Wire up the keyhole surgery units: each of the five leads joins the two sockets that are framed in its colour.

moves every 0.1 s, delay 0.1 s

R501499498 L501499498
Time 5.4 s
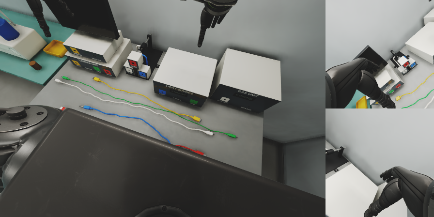C566 R532567346500600500532500595081t513490603i518589604m503590605r489590602l476588586e579499275 L424558345500600500467500405081t513510603i518411604m503411605r489410602l476412586e379525259 E519565

E490492
E466473
E439451
E425440
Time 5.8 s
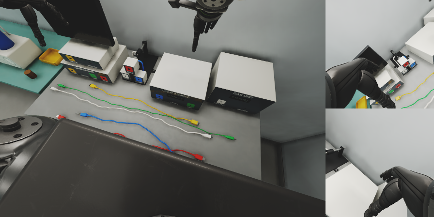C562 R524567347500600500526500597081t513490603i518589604m503590605r489590602l476588586e576500280 L416559338500600500474500403081t513510603i518411604m503411605r489410602l476412586e378526249 E515562

E434447
R501500499
hold
hold
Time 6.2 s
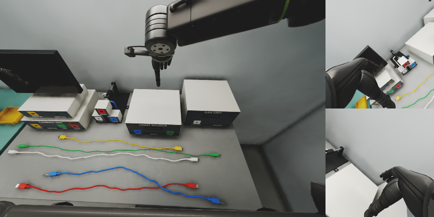C551 R495571347500600500501500600081t513490603i518589604m503590605r489590602l476588586e562504294 L393562311500600500499500400081t513510603i518411604m503411605r489410602l476412586e378529215 E501550

hold
L501499499
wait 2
R501498499 L501498499
R501493499e499494500 L501493499e500494501
R501485499e499486500 L501485499e500486501
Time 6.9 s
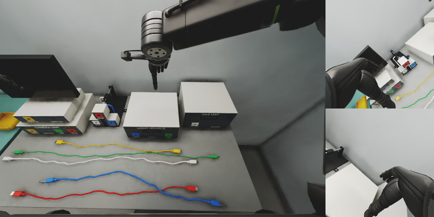C550 R493571346500600500499500600081t513490603i518589604m503590605r489590602l476588586e561504295 L392563309500600500501500400081t513510603i518411604m503411605r489410602l476412586e378529213 E500550

R501476498e500478500 L501476498e500479501
R501468498e500474500 L502468498e499475502
R501467498e500472500 L502466498e499473502
R502469499e500472500 L502468499e499472502
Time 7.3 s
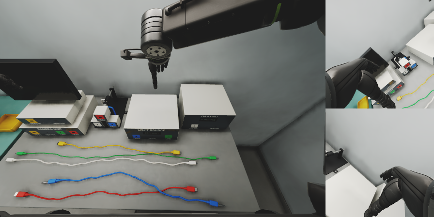C550 R493570346500600500499500600081t513490603i518589604m503590605r489590602l476588586e561504295 L392562309500600500501500400081t513510603i518411604m503411605r489410602l476412586e378529213 E500550

R502470499e499472500 L501470499e500472501
R501472499e499473500 L501472499e500473501
R501473499e499474501 L501473499e500474501
R501474498e499474501 L501474499e500474501
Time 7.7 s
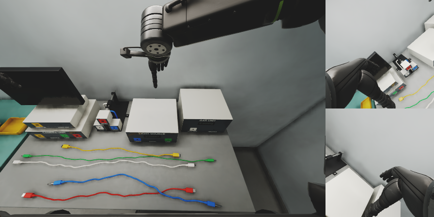C550 R493569347500600500499500600081t513490603i518589604m503590605r489590602l476588586e561503295 L392561309500600500500500400081t513510603i518411604m503411605r489410602l476412586e378529214 E500550

R501473498e499474501 L501474498e499474501
R502473498e499473501 L501474498e500473500
R502477499e499474502 L502476498e500473500
R502484499e498480502 L502483499e500478500
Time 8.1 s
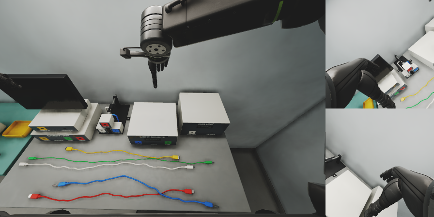C550 R493570346500600500499500600081t513490603i518589604m503590605r489590602l476588586e561503295 L392561309500600500501500400081t513510603i518411604m503411605r489410602l476412586e378529213 E500550

hold
hold
hold
hold
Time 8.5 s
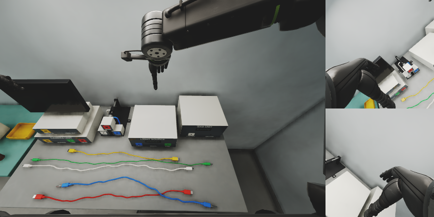C550 R493571346500600500499500600081t513490603i518589604m503590605r489590602l476588586e561504295 L392563310500600500501500400081t513510603i518411604m503411605r489410602l476412586e378529213 E500550

B500502500
B499506500
B499513500
B498520499
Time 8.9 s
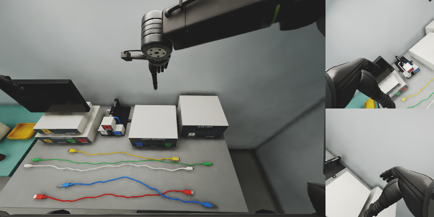C550 R493571346500600500499500600081t513490603i518589604m503590605r489590602l476588586e561504295 L392563309500600500501500400081t513510603i518411604m503411605r489410602l476412586e378529213 E500550

L497500498 B498527499
B497533499
B497538499
B496543499
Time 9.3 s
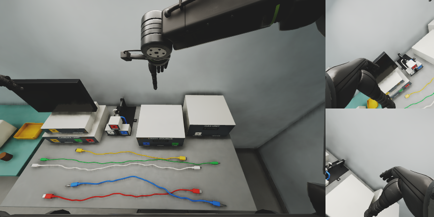C550 R493571346500600500499500600081t513490603i518589604m503590605r489590602l476588586e562504295 L391563309500600500501500400081t513510603i518411604m503411605r489410602l476412586e379529213 E500550

B496548499
B495553498
B495556498
B495558498
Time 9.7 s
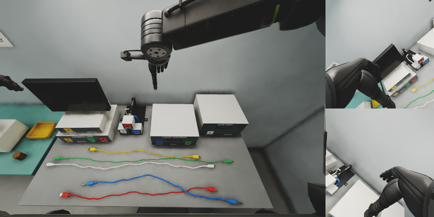C550 R493571346500600500499500600081t513490603i518589604m503590605r489590602l476588586e563504295 L391562309500600500501500400081t513510603i518411604m503411605r489410602l476412586e380529213 E500550

B495559499
B495560499
B495561498
B495560498
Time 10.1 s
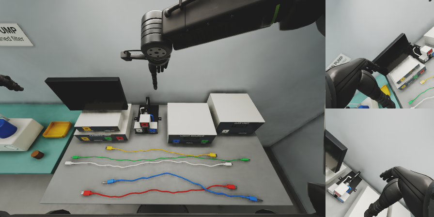C550 R493571346500600500499500600081t513490603i518589604m503590605r489590602l476588586e564504295 L392563309500600500501500400081t513510603i518411604m503411605r489410602l476412586e381529213 E500550

B495558498
B495556499
B495553499
B495549499
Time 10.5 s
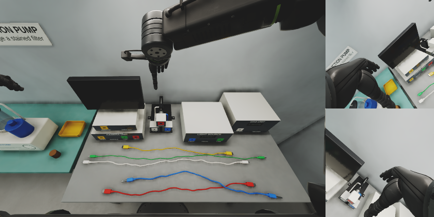C550 R494571346500600500499500600081t513490603i518589604m503590605r489590602l476588586e565504295 L392563309500600500501500400081t513510603i518411604m503411605r489410602l476412586e381529214 E500550

B496544498
B497538498
B497533499
B497527500
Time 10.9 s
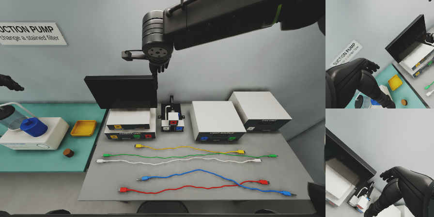C550 R494571347500600500499500600081t513490603i518589604m503590605r489590602l476588586e564504295 L392563310500600500500500400081t513510603i518411604m503411605r489410602l476412586e381529214 E500550

B498521500
B499513499
B500507499
hold
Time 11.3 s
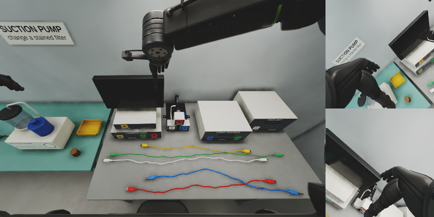C550 R494571347500600500499500600081t513490603i518589604m503590605r489590602l476588586e563504295 L393563309500600500500500400081t513510603i518411604m503411605r489410602l476412586e380529214 E500550

hold
hold
hold
hold
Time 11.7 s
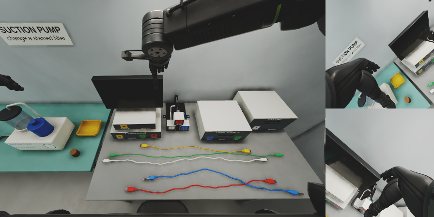C550 R493571346500600500499500600081t513490603i518589604m503590605r489590602l476588586e561504295 L392562309500600500500500400081t513510603i518411604m503411605r489410602l476412586e377529213 E500550

hold
Li499500500m500508500r500503501
Li497500500m500529494r500520500l501510505
Li496500500m501546476r501549484l504536503
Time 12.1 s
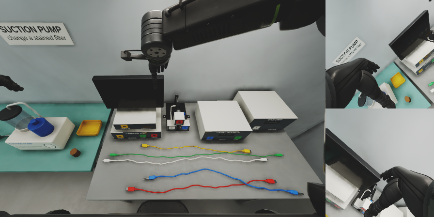C550 R493571346500600500499500600081t513490603i518589604m503590605r489590602l476588586e562504295 L392563309500600500501500400081t513510603i517411604m503416605r489412603l476413586e378529213 E500550

Li496500500m502540464r502550462l506553484
Lm502521468r502531458l504541462
Ll502517464
Lm500502494l500501480
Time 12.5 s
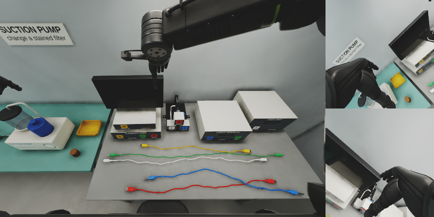C550 R493571346500600500499500600081t513490603i518589604m503590605r489590602l476588586e561504295 L392563309500600500501500400061t513510603i513411604m505462568r491467563l482469562e378529213 E500550

Lm500501496l501500496
Lr500499496l500499497
Ri499500500m500492500r500497501 Lr500500498l500500499
Ri497500500m500471494r500480500l501490505
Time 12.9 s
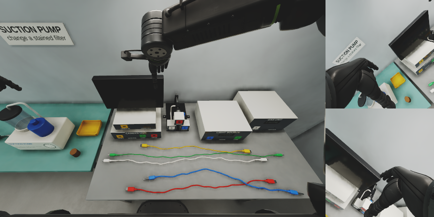C550 R493571346500600500499500600081t513490603i518589604m503589605r489590602l476588586e561504295 L392563309500600500501500400061t513511603i513411604m505464563r492467557l482467551e378529213 E500550

Ri496500500m501454476r501451484l504464503 Lr500499499l500500499
Ri496500500m502459464r502450462l506447484 Lr500499499
Rm502479468r502470458l504459462
Rr501492473l502483464
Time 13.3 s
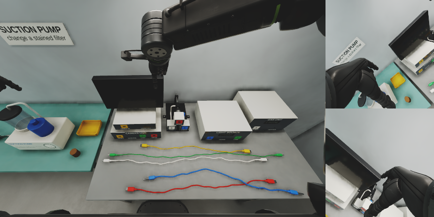C550 R493571346500600500499500600062t513490603i513589604m505539576r491536576l481539580e561504295 L392563309500600500501500400061t513511603i513411604m505464563r492466556l482467550e378529213 E500550

Rm500498494l500499480
Rm500499496l501500496
R504501498t500503501i500492501r500500497l500501497 L503502499500501501500t500496501i500508501
R512506496500499499500t500509501i500486501 L505512500500503503500t500491501i500514501
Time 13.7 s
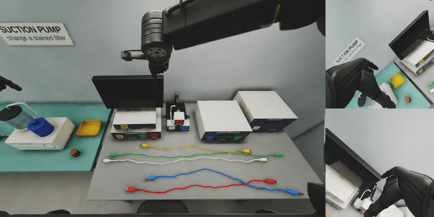C550 R493571346500600500499500600060t513490603i513588604m505536564r491533559l482532552e561504295 L392563309500600500501500400060t513510603i513412604m505464563r492466556l482467550e378529213 E500550

R522513493500497497500t500511501i500485501 L508524501500506506500t500488501i500515501
R534520489500494494500t500512500i500487500 L511536502501509509500t500487500i500513500
R543526486501492492500t500511500i500487500 L514543503501512512500t500488500i500513500
R551531484501490490500t500512500i500489500e531503494 L515546503502515515500t500488500i500507500
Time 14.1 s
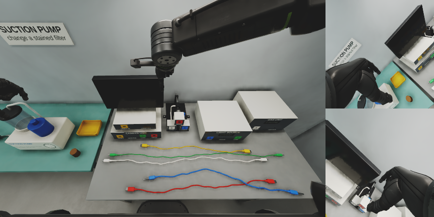C550 R501576345504600500495500600037t513503605i513569605m505536563r491533556l482533550e566504295 L394571310493600500494500400036t513496605i513431605m505464563r492466556l482467550e378530214 E500550

R554534482501488488500t500512500i500495500e534507494 L515546503503516516500t500489500i500505500
R555536481501486486500t500510500i500497500e542519498 L514545503504517517500t500493500i501508499m500500499r500500499
R555536481502485485500t500506499i501490498m500500499r500500499e548530501 L513543502505517517500t500503500i500501500m500499500r500500499
R556536481503485484500t500499500i500499500m500501500e549534499 L512542502505517516500t500499500i499500500r501500500
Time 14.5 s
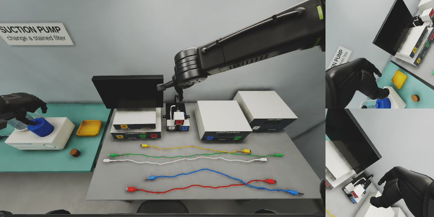C550 R518587340517598503482500598020t513516605i513561605m505536562r491533556l482533550e577507293 L397586312476597506476500403020t513485605i513440605m505464562r492466555l482467550e376530217 E500550

R556536482504484484500t500501500i499500500e548536495 L512540501506517516500t501486498i501512498m500500499r500500499
R555536481505484484500t501519496i502485496m500500499r500501498l501500499e546535491 L512540501506517516500t500499500i500499500m500501500r500500501
R553535481506483484500t500502500i500501500m500499500r500501500l501500500e547539487 L512539501507517516500t500501500i500497500
R553535480507483484500m500500501r500500501e550546481 L512540501508517515500i499494501m500500501
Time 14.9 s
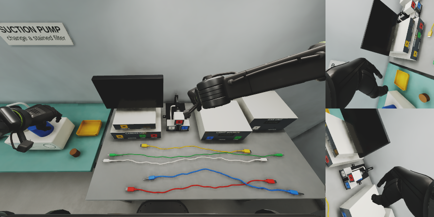C550 R536598334533594513464500593005t513526603i514551603m505537562r491534554l482533549e593518292 L400599313461590518458500409015t513481604i513442605m505464562r492466555l482467550e374534221 E500550

R553536481507483485500m500500501e555555472 L511541501509517515500
R554536481508484485500i499504501e557562461 L512542501510518515500
R555536481509484486500e554565448 L512544501511518514500
R556537480509484486500e552561434 L513546501511518514500
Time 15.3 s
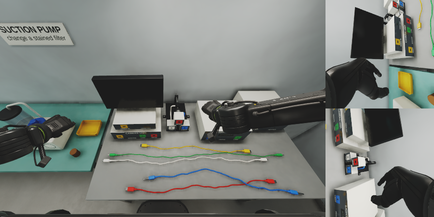C550 R553610329544586528447500585017t513519604i513560605m505536563r492534556l482533550e610534284 L403613315452580535441500419020t513483604i513438605m505464562r492466556l482467550e372541226 E500550

R557537479510485487500 L513549501511517513500
R557537480510486488500e534544418 L513551502511515511500e498523519
R555535480510487489500e523532421 L517549502509512509500
R552533482509488490500 L529541503506505506500
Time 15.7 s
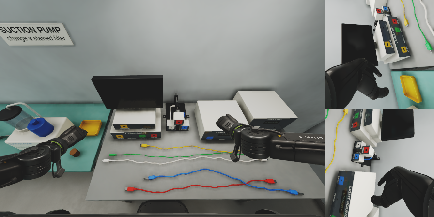C550 R571621324549575544433499574018t513518604i513561606m505536563r492534556l482533550e625553262 L406628316449568553428500431020t513483604i513438605m505464562r492466556l482467550e370550233 E500550

R547529484507490492500 L544530505504497503500e507549540
R541526486505492494500 L556523506502490501500
R534522488504494496500 L563520506500486500500
R527517490503496497500e502498483 L566520506499483501500
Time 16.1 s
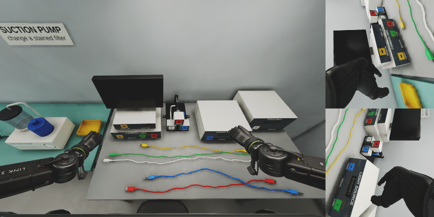C550 R586631320549567556425500567018t513518604i513561606m505536563r492534556l482533550e629558243 L420639319446564554430501429020t513483604i513438605m505464562r492466556l482467550e372565246 E500550

R520512492502497498500e500497490 L566519505500483500500e545579541
R512507495 L556515504500486500500e547587504
L541512501500488500500e547588470
L527509499500489500500e548578453
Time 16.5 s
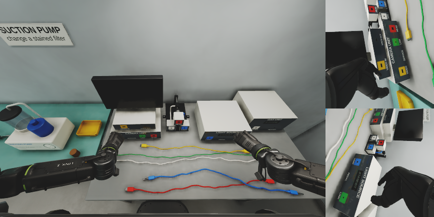C550 R592635318549565558423500564018t513518604i513561606m505536563r492534556l482533550e629557237 L440645320437564544443501418020t513483604i513438605m505464562r492466556l482467550e384589259 E500550

L520508499500490500500e552566453
L521509500500490501500e559557459
L534513503500487501500e582559461
L547517505500484501500e605555466
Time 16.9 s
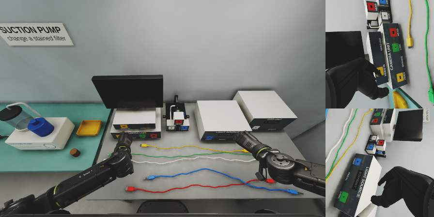C550 R593635318549565559423500564018t513518604i513561606m505536563r492534556l482533550e629557237 L448648321433565536453500412020t513483604i513438605m505464562r492466556l482467550e401613246 E500550

L557521506500482501500e616544475
L560524507501482501500e612527487
L555528510501485501500e595513499
L545533514501488500500
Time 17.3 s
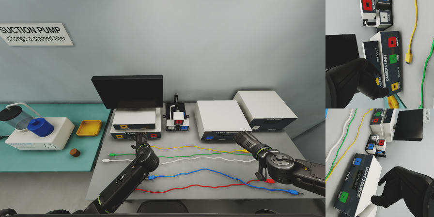C550 R592635318549565559423500564018t513518604i513561606m505536563r492534556l482533550e629557237 L465655323426564521472499404020t513483604i513438605m505464562r492466556l482467550e434629238 E500550

L529535517501492500500
L515535518e522497524
L505531516501498499500e508497522
L500526513
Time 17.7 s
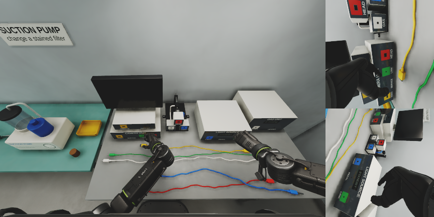C550 R592635318549565559423500564018t513518604i513561606m505536563r492534556l482533550e629557237 L475666328424564514482499402020t513483604i513438605m505464562r492466556l482467550e453629242 E500550

L499517508
hold
hold
hold
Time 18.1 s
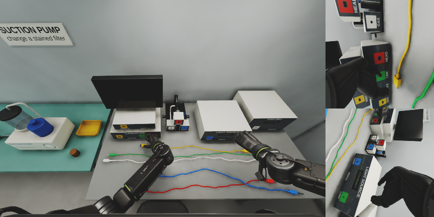C550 R592635318549565559423500564018t513518604i513561606m505536563r492534556l482533550e629557237 L475672331425564514482500402020t513483604i513438605m505464562r492466556l482467550e454628247 E500550

hold
hold
hold
R498499499
R498498498 L499499498
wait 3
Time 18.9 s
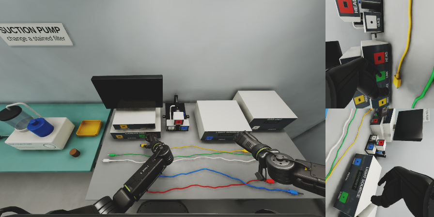C550 R592635318549565559423500564018t513518604i513561606m505536563r492534556l482533550e629557237 L475672330425564514482500402020t513483604i513438605m505464562r492466556l482467550e454629246 E500550

hold
L496507499
L493515498
L492522498
L493524497
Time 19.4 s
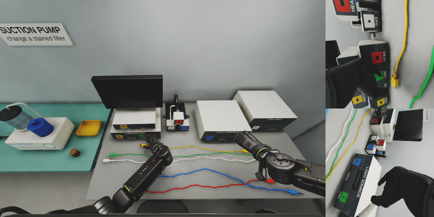C550 R592635318549565559423500564018t513518604i513561606m505536563r492534556l482533550e629557237 L474675330425564514482500402020t513483604i513438605m505464562r492466556l482467550e453629246 E500550

L495522498
L497518498t500497500i500503500
L499512499t500495500i500505500
L499507499t500495500i500505500
